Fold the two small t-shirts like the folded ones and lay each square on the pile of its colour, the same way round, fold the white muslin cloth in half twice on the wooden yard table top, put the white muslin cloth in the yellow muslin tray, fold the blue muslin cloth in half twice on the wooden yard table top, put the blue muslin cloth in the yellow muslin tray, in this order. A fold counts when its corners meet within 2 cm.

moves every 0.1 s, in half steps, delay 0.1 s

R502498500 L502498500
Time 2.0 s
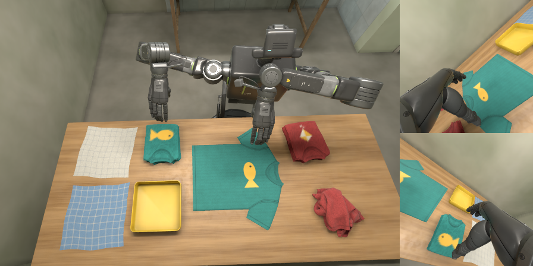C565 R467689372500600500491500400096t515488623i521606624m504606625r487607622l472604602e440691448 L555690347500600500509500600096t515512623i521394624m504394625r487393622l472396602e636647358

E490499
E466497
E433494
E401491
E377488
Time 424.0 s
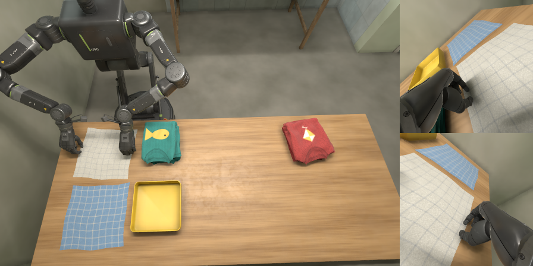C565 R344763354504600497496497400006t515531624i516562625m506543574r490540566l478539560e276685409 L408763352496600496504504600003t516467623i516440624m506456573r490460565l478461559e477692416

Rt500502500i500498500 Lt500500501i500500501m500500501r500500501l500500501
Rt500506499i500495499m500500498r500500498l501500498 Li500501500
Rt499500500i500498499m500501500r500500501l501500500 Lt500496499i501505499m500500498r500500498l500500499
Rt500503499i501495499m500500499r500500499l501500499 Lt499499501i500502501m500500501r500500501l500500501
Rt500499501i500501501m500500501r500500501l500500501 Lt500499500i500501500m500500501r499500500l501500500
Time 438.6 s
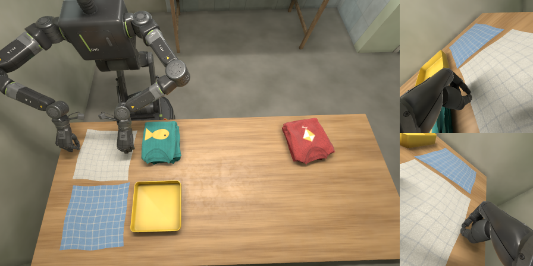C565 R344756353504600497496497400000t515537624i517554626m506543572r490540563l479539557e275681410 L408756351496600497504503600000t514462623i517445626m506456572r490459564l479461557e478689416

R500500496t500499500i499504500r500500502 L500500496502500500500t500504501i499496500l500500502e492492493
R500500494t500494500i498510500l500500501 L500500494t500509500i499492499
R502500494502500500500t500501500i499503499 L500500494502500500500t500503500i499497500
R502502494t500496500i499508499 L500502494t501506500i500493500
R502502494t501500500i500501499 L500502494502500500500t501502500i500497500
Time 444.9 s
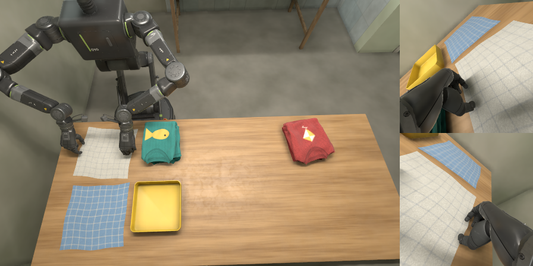C565 R345763356503600502496502400021t515522624i515573625m507543574r490540566l479539559e276684409 L408763354496600502505498600022t515479625i515427626m506457574r491460566l479461559e477691416

hold
L500502504
R502500504
hold
hold
L500500504i499501499
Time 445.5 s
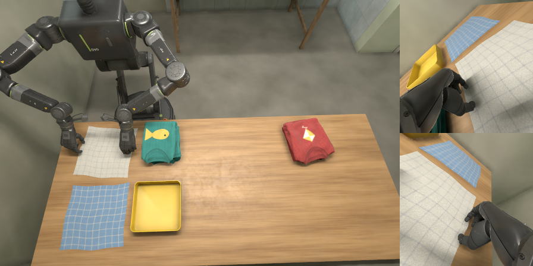C565 R345763357503600502496502400021t515522624i515572625m507543574r490540566l479539559e276684409 L408763355496600502504498600022t515479625i516428626m506457574r491460566l479461559e477691416

R500498502i500498500 L500498504
R500496502 L500496502
R500494502 L500494500
R502490500 L500492502i500499501
R502490500i500501500 L500490502
R500492498 L500492498
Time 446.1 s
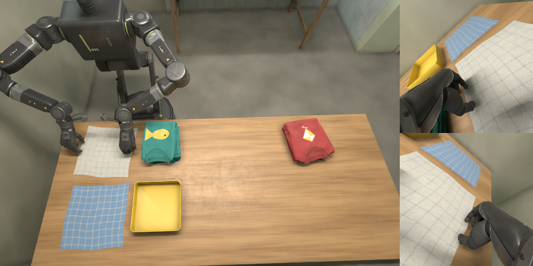C565 R345762357503600502496502400020t515522624i515571625m507543574r490540566l479539559e276684409 L408763355496600503505498600021t515479625i515429625m506457574r491460566l479461559e478691416

R500494494 L501494490
R499496490498500500500 L499496486498500500500
R501498488 L501496484
L501498490
R500500498 L500500496
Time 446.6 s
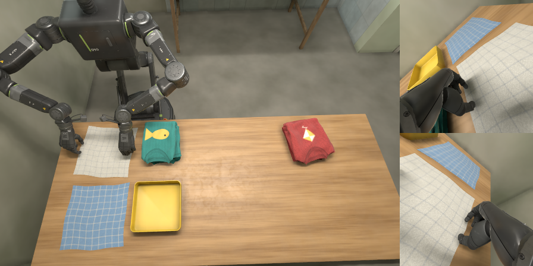C565 R345762355503600502496502400021t515522624i515572625m507543574r490540566l479539559e276683409 L408762352497600502504498600022t515479625i515428626m506457574r491460566l479461559e477691415

R500502502 L500502502e496496498
R500504502 L502504502
R500504502 L500504502
R500504502 L500504502
R500502502 L500502502
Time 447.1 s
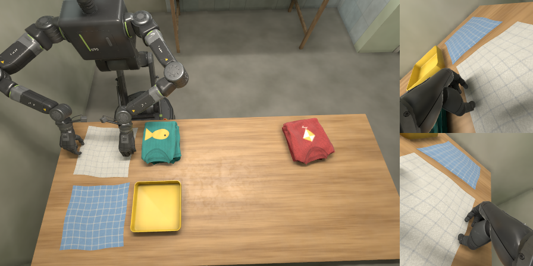C565 R345763355503600502496502400021t515522624i515572625m507543574r490540566l479539559e277684409 L408763352497600502504498600022t515479625i515428626m506457574r491460566l479461559e476691415

L500502502
R500500502
Ri500501500
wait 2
Rt500501500i500499500 Lt500497499i501502499
Rt501512498i501488498m500500499r500501499l500500499 Lt500492499i501507499m500500499r500500499l500499499
Rt502522494i503479494m500500497r500500497l501500497 Lt500498500i500502500m499500500l500499500
Rt502524493i503476492 Lt500492499i500507499m500500499l500500499
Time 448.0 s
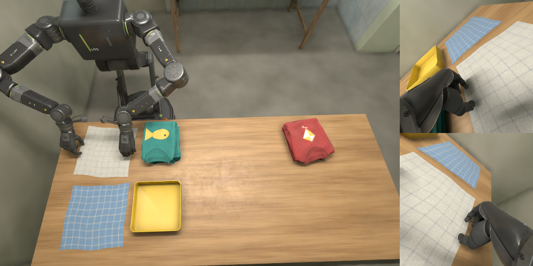C565 R345763354503600501496501400017t515524624i515569625m507543574r490540566l479539559e277684409 L408763351497600501504499600018t515476624i516430625m506457574r491460566l479461559e476691415

Rt501513496i502488496m500500497r500500497 Lt501486496i502514496m500500497r500500497l500500497
Rt498483505i497517505m500500502r500500502l500500502 L502500502t500488497i501512497l501500497
Rr500500502 Lt500496499i500504499m500500497r500500497
Ri498515504 Lt499513503i498488503m500500502r500500502l501501502
Rt500493501m499501502r500500502l500500501 Ll500500504
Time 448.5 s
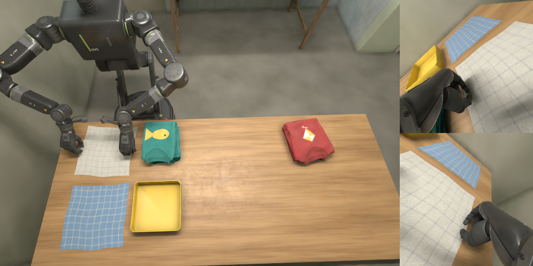C565 R345763355503600501496502400008t515530623i516564624m507543573r490540564l479539558e277684409 L408764352497600502504498600000t516463621i517443622m506457571r491460563l479461556e476691415

Rt500496500i499505501l500500501 Ll500500503
Rt500498500 Li499494501m500500502r499500502
R500498502t501500500 Li499495501
Rt500501500
Ri500503500 Li499496501
Ri500502500 Li500496501
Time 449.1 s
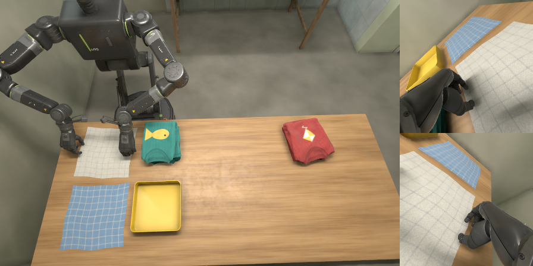C565 R345763355503600501496502400019t515524624i515571625m506544575r490540566l479539560e277684409 L408763351496600502504499600018t515476624i515430625m506457574r490460566l479461559e476691415

R500496500 L500496502
R502490500 L500492502
R502486500i499500500 L500488502
R500488502i500498500 L502486502i500501500
R500492502t500498500i500499500 L502488502t500501500
Li500501499
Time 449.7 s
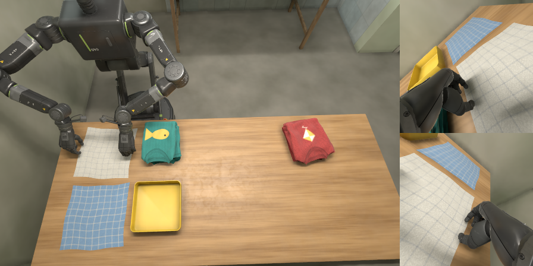C565 R345761354503600501496502400019t515524624i515571626m506544574r490540566l479539560e276683409 L408761352497600502504498600019t515477624i515428626m506457574r490460566l479461559e476690415

R502496500t500495500i500504500 Lt500504500i500497499
R500496498 L500498502t500504500
R500496496502500500500t500496500i500505500 Lt500505500i500496500
R502498498t500496500i500504500 Lt500505500i500496500
R502498498t500496500i500504500 L498496502t500505500i500496500
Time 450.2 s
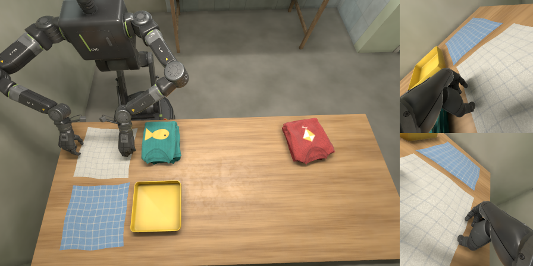C565 R345761354503600502496503400026t515518624i515576626m506544574r490540566l479539560e276683409 L408761352497600502504498600026t515481624i515425625m506457574r490460566l479461559e476690415

Rt500496500
R500498500 L500498502i500498500
hold
R500500502 L502502502
R500502502 L500502502
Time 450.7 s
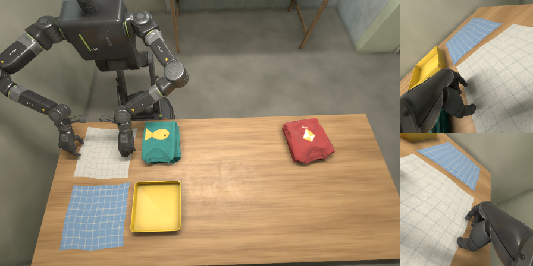C565 R345761353503600502496503400032t515514624i515579626m506544574r490540566l479539560e277683408 L407761352497600502504498600032t515485624i515421625m506457574r490460566l479461559e476690415

R500504502 L500502502
R500504502 L500502502
R500504502 L500504502
R502504502 L500506502
R502506502 L502506502
